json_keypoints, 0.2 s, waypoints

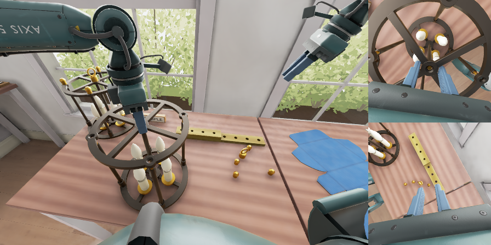R 459 -429 348, 24 34 -91, 82 -58 0, 24. L 403 38 278, 0 0 -100, -99 -16 0, 39. Base. Camera 112 -17 517, 74 -16 -66, -21 -98 0
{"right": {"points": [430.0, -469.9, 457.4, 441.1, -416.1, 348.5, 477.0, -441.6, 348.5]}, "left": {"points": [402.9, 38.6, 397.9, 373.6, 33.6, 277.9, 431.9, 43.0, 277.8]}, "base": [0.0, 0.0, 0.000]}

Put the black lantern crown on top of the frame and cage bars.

{"right": {"points": [429.7, -470.0, 457.6, 440.8, -416.2, 348.6, 476.7, -441.7, 348.6]}, "left": {"points": [402.9, 38.6, 381.9, 378.5, 34.3, 261.9, 427.0, 42.2, 261.8]}, "base": [-0.2, 0.1, 0.000]}
